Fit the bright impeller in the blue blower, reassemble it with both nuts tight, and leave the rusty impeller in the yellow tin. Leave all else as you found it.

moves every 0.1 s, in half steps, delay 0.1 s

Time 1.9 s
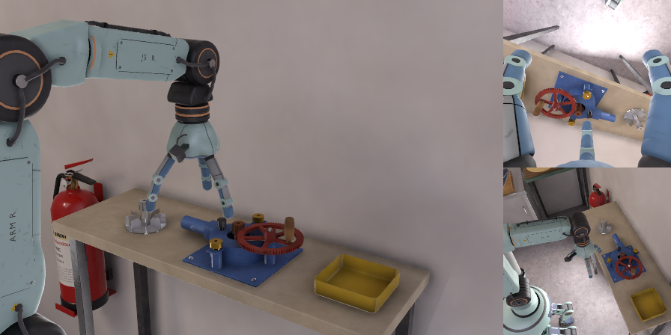C519 R479599486500600500425500566142t500418647i571541647m429541647e426531416

hold
R500494500
R500478500e500482500
R502462501e500462500
R503450504e500452500
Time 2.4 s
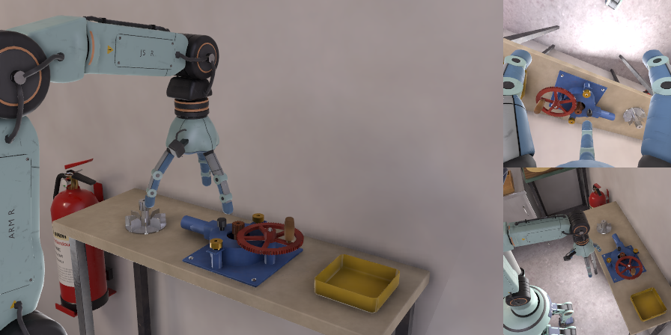C519 R479594485500600501425500566142t500418647i571541647m429541647e426527416

R503450504500500500500e500454500
R500454500e498454499
R499466497e500454500
Re500460500
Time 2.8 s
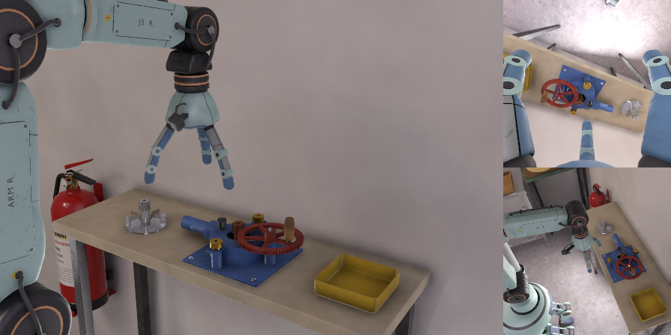C519 R479584486500600501425500566142t500418647i571541647m429541647e426517416

R500500500
hold
hold
R497496496500500500500
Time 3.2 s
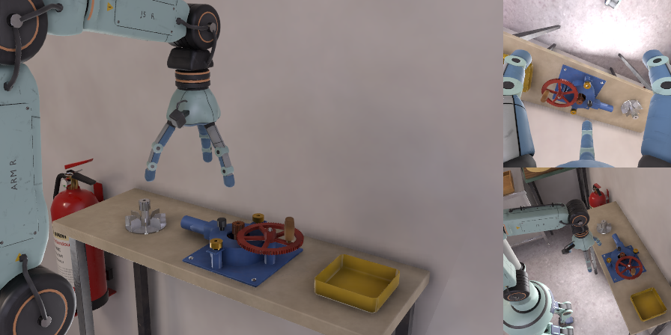C519 R479584486500600501425500566142t500418647i571541647m429541647e426514416

hold
B501502501
B504507504
R497498501 B509515509
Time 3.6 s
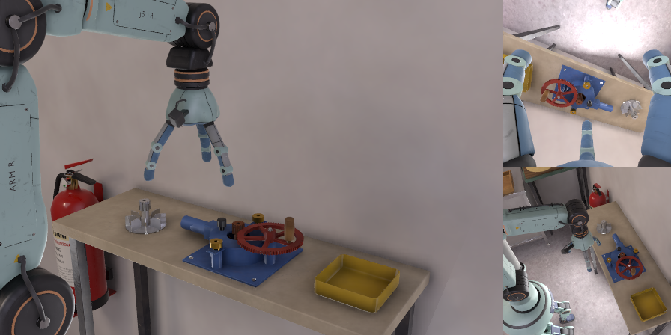C519 R479584487499600500425499566142t500418647i571541647m429541647e426514418

B513522513
B516528517
B517531519
B518533520
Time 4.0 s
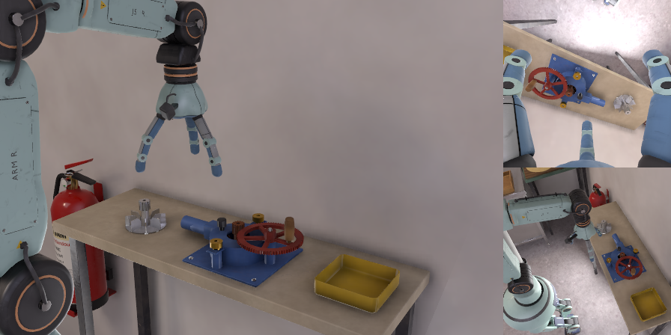C519 R471584502500600500421499562142t500418647i571541647m429541647e421514430

B518532519
B516529518
B514524515
B510518511
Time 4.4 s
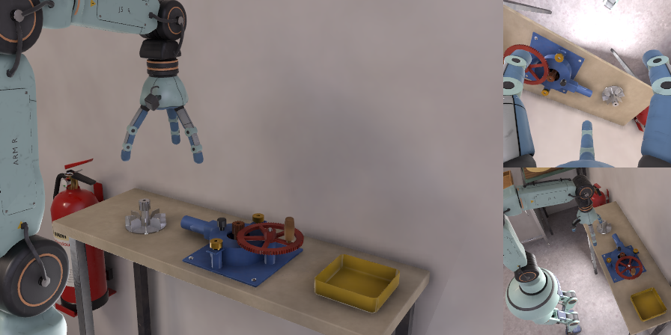C519 R460584518500600500418500558142t500418647i571541647m429541647e416514443

B506511507
hold
hold
hold
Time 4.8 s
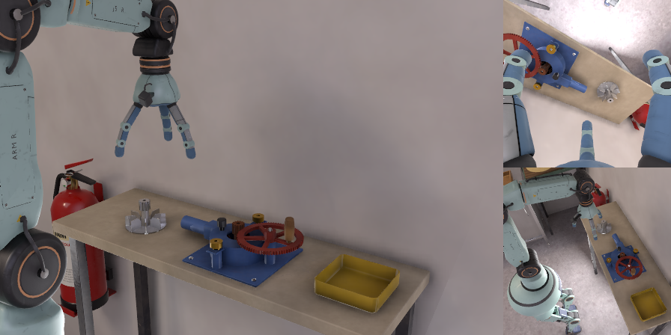C519 R458584521500600500418500557142t500418647i571541647m429541647e414514446

hold
hold
hold
hold
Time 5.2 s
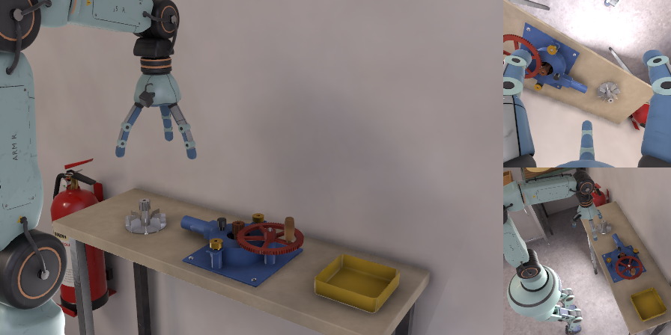C519 R458584521500600500418500557142t500418647i571541647m429541647e414514446

R514506500500512500500t500502500i498499500m502499500
R528512502500528500500t500512500i490494500m510494500
R546522507500554500500i490494500m510494500
R560528507500580500500t500510499i491495499m509495499
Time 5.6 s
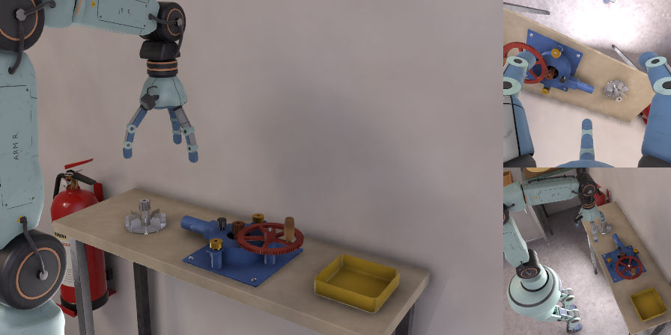C519 R464586521499600500432499573127t500428647i562536647m438536647e416515449

R565530507500596500500t500507499i491495499m509495499
R563528506500604500500t500505500i490495500m510495500
R559526505499606497500t500505500i489494500m511494500
R556526506499608497500t500506500i489494500m511494500
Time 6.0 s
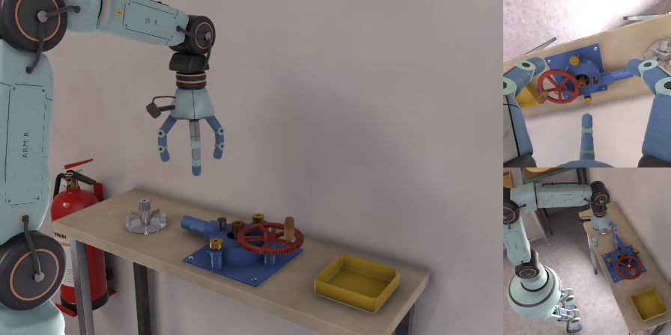C519 R478593523499600500501500600105t500436647i551530647m449530647e422516457

R554524505501608498500t500508500i490494500m510494500
R553524504500606500500t500509500i490494500m510494500
R552524505500606500500t500509500i490494500m510494500
R553524507499606497500t500509500i490494500m510494500
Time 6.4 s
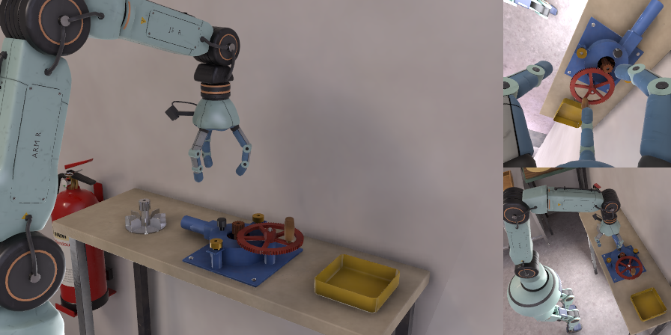C519 R490598524499600500573501568078t500447646i538522647m462522647e429518463

R556524506499608497500t500508500i490494500m510494500
R557526504501606498500t500512500i490494500m510494500
R559528505501602498500t500512500i496497500m504497500
R560528507500598500500t500512500i496497500m504498500
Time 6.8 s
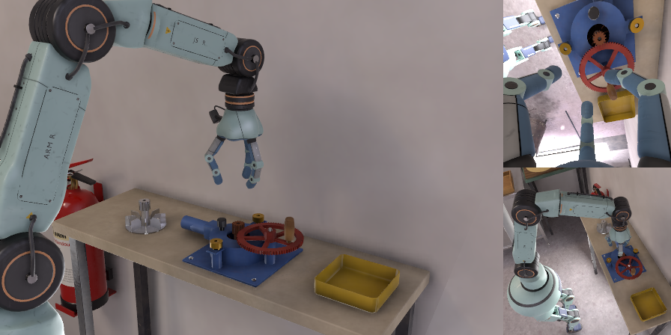C519 R502604525500600500600500495053t500460647i528516647m472516647e438522469

R556526506500584500500t500508500i499500500m501500500
R550522504501564498500t500508498i486492496m514492496
R537516503501542498500t500504500i499499500m501499500
R523510501501524498500t500510497i488493495m511493495
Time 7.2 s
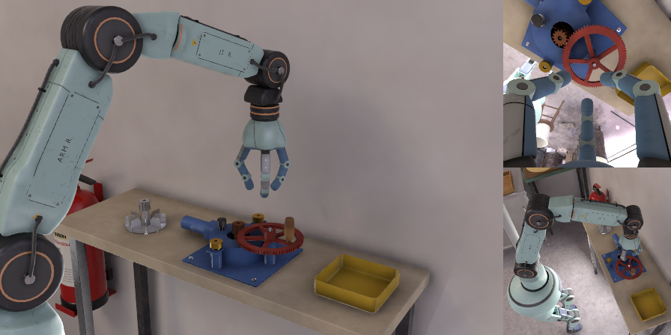C519 R513609525499600500585501448035t500470646i520511645m480512645e446526474

R512506501501512498500t500501501i505503502m495503502
Ri505503502m495503502
hold
hold
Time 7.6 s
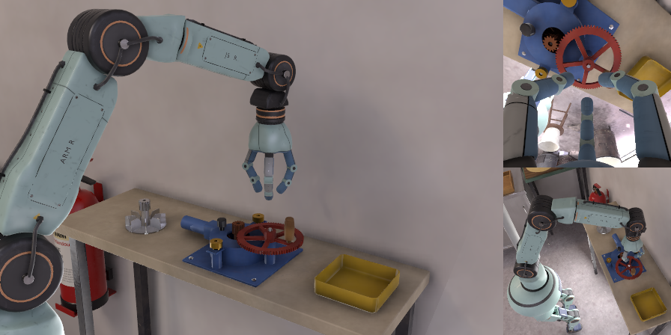C519 R515609525500600501582500443039t500472646i524514647m476514647e447527474

R500514500
R501532498t500501500i499500500m501500500
R503558495t500505499i493496498m507496498
R506578492t500503500i498499500m503498500
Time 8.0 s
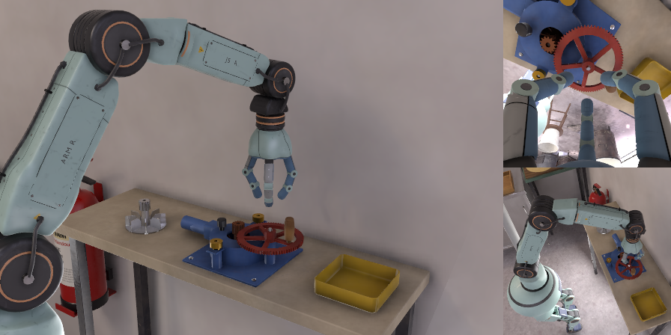C519 R515616525500600501582500443037t500473646i523513646m477513646e448528475

R504580493t500506498i492495497m508495497
R501566498t500500501i501501501m499501501
R500548500i502501501
R500528500
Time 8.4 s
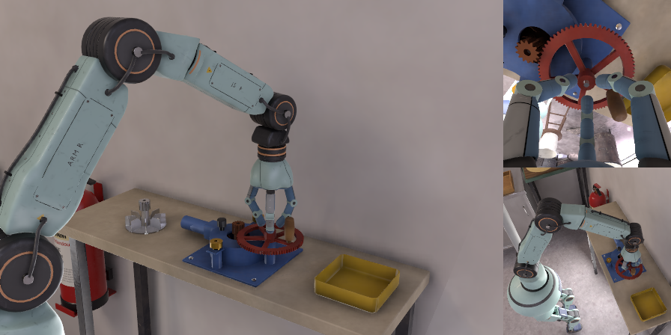C519 R516631524500600500582500443031t500476647i520512646m480512646e452531478

R500512500t500499500
R500504500
hold
Rt500505500i496498500m505497500
hold
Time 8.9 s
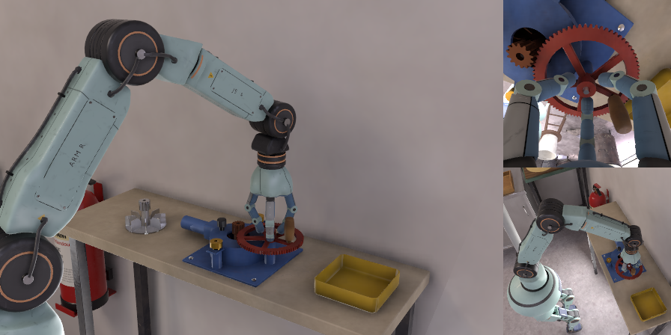C519 R516633524500600501582500443034t500475647i522512647m479513647e452531478

Rt500505500i495497500m505497500
Rt500505500i495497500m505497500
Rt500501500i495497500m505497500
R500500500t500499500i495497500m501499500
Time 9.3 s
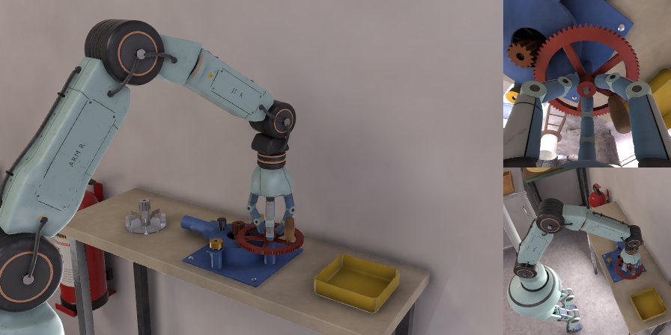C519 R516633524500600501582500443022t500480647i516510647m484510647e452531478

Rt500506497i494497497m506496496
Rt500514494i486492492m515491491
Rt500516493i484491489m518490489
Rt500514494i484491490m517490490
Ri485491491
hold
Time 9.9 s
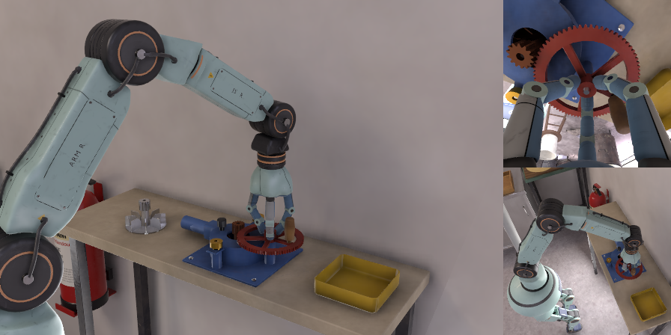C519 R516633524500600501582500443019t500482646i515508646m485509647e452531478

hold
R500484500
R500468500
R497448501i483491490m518489489
R493440503t500516493i481490489m520488488
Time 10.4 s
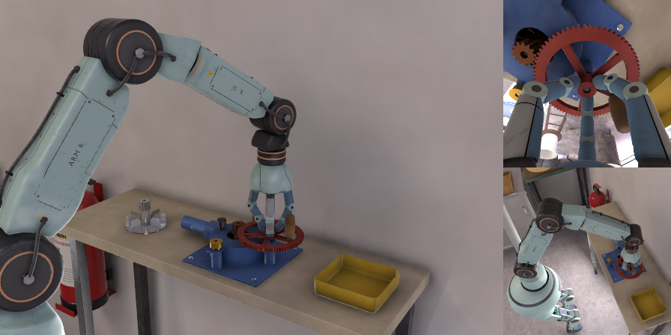C519 R516629524500600501582500443019t500482646i515508646m485509647e450530477

R476444515t500517491i479488487m522486486
R453460527t500518491i478488486m523486485
R427480541
R408496552m523485485
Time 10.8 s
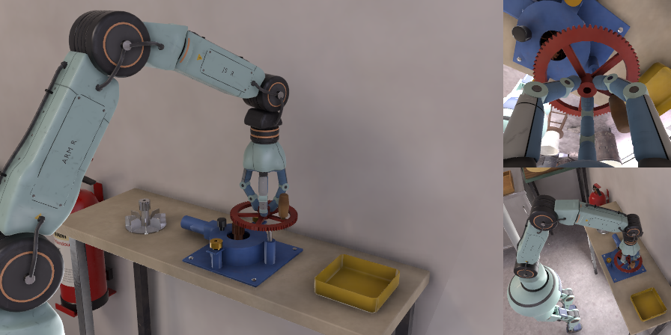C519 R508619528500600501582500443019t500482646i515509646m485509647e444526475

R399502558
R396502558
R397502557
R399504558
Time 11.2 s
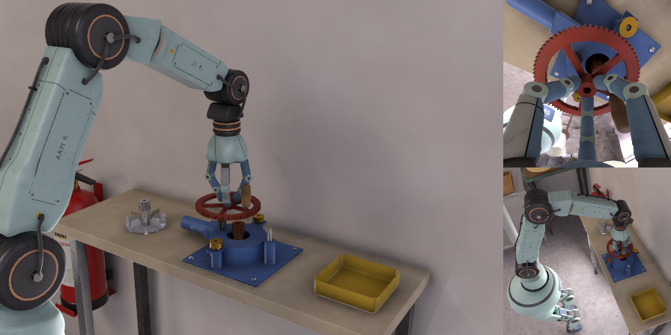C519 R487620541500600500582500443019t500482646i515509646m485509647e435524477

R399504558
R399502558
R397502557
R397502557
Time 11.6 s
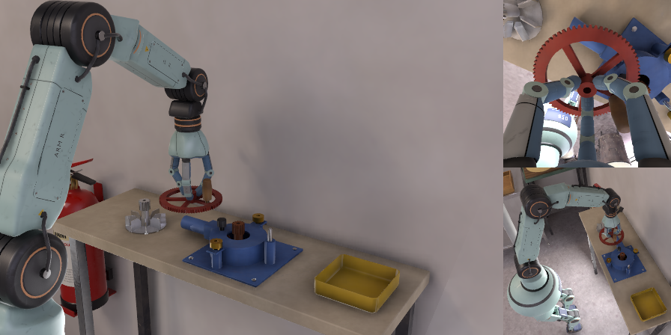C519 R465621554500600500582500443019t500482646i515509646m485509647e429525481

R399504558
R401504559
R401502559
R399502558
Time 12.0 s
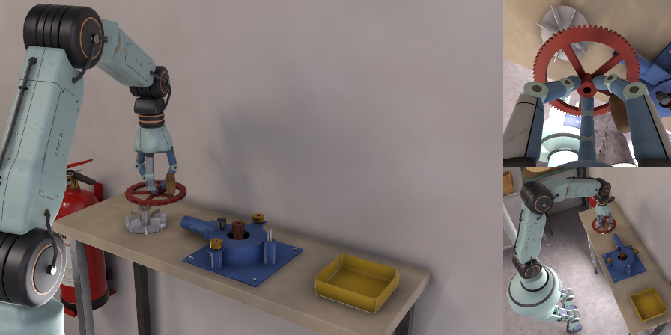C519 R442622567500600500582500443019t500482646i515509646m485509647e424527489

R397504557502500501500
R400504556
R402514557
R406528555
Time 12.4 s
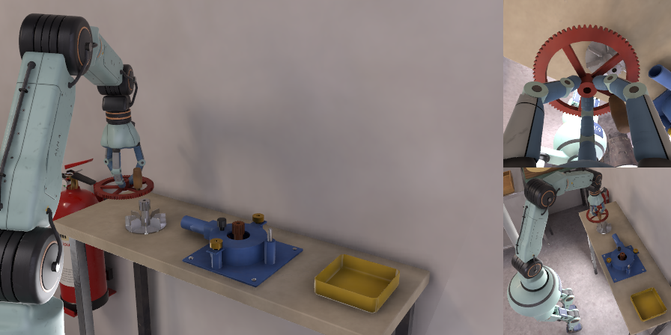C519 R420623580500600500582500443019t500482646i515509646m485509647e416533499

R421546546
R438562536
R458566523
R474564514
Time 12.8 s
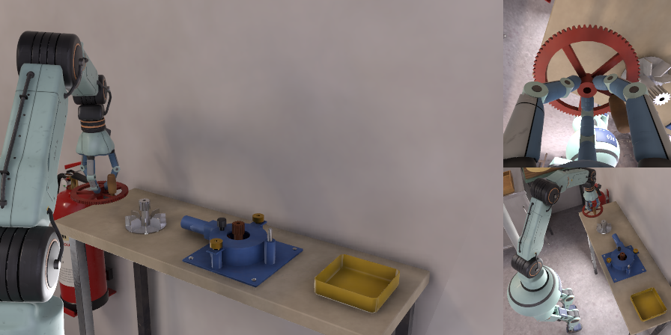C519 R404635590500600500582500443019t500482646i515509646m485509647e410542509

R487552508
R495542504
R497528501
R499518497t500513494i483491490m518488490
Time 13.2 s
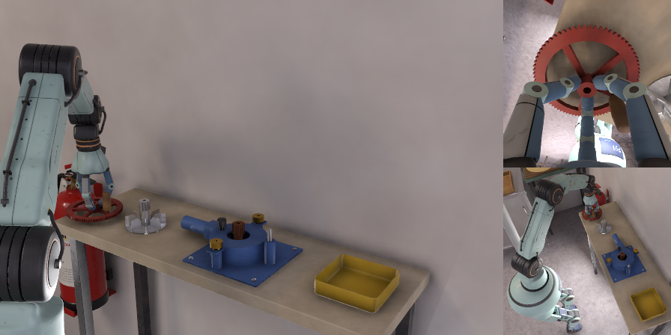C519 R401647591500600500582500443019t500482646i515509646m485509647e409546513

R501506498t500504498i494497497m506496497
Rt500499500i501500500m499500500
R500498500t500497500i503501500m497502500
Rt500496500i504502500m496502500
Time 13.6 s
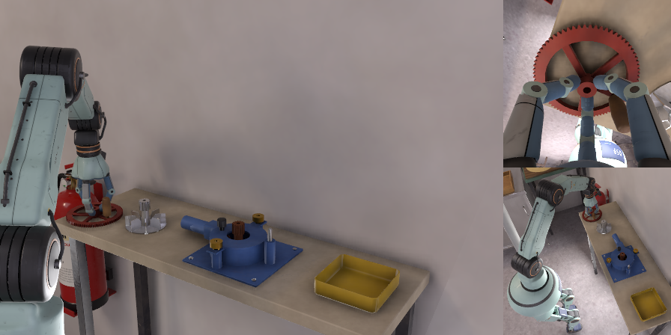C519 R401648591500600501582500443022t500480647i516509647m483510647e409546513

Rt500489500i510506500m491505500
Rt500492500i508505500m493504500
Ri505503500
hold
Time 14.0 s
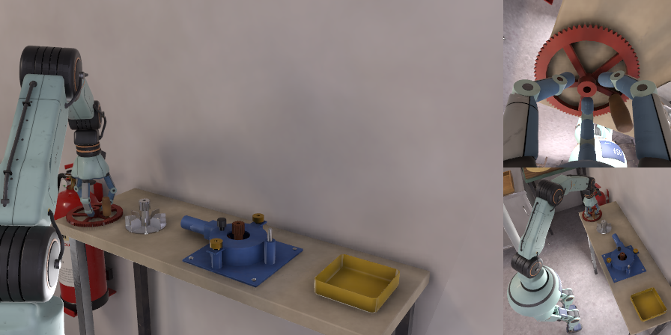C519 R401648591500600501582500443040t500471647i524514647m476514647e409546513

hold
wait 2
R500486500
R500468500
R501442498
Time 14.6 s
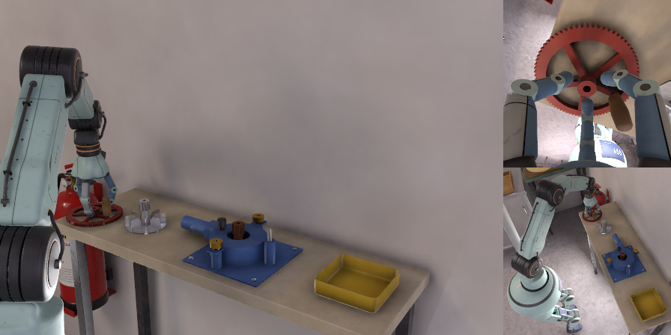C519 R401646591500600500582500443042t500471646i525514647m475515647e409545512

R504426498
R513426492500504500500
R526442479500508500500
R549464458500512500500
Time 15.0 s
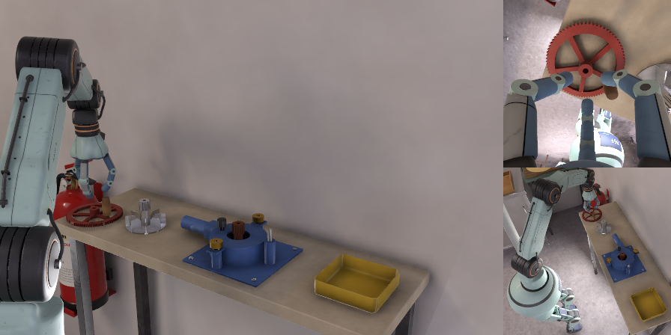C519 R403631590500600501581501442042t500471646i525514647m475515647e411539506

R570484441500516500500
R584494431498520499500
R589496427498522499500
R589496427498526499500
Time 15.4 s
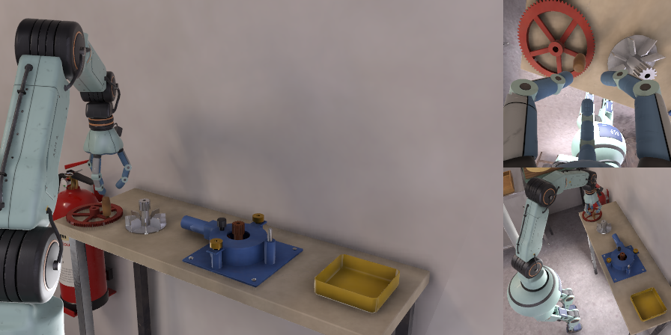C519 R419627577500600501573501431042t500471646i525514647m475515647e418530494

R586498428500528500500
R587498426500528500500
R589496427498528499500
R589496427498528499500
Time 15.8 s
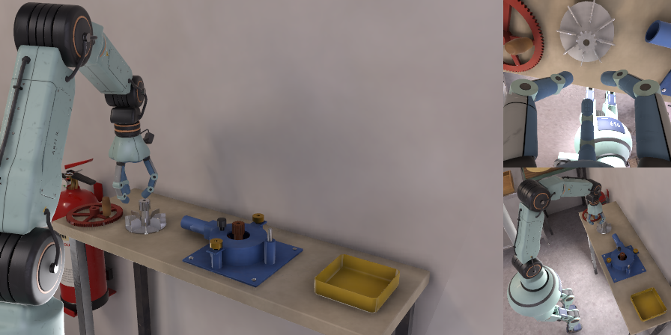C519 R438627560500600502557501418042t500471646i525514647m475515647e424524482

R588498429497528501500
R588498429497528501500
R586498428498528499500
R587496426498526499500
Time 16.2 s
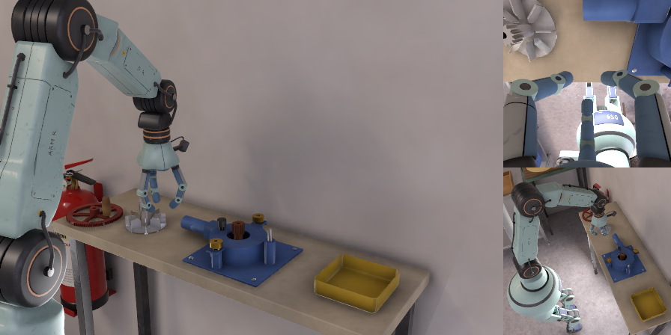C519 R457626544499600501538501408042t500471646i525514647m475515647e427521473

R588496429498524499500
R587496430498522499500
R579498435498518499500
R567498446498514499500
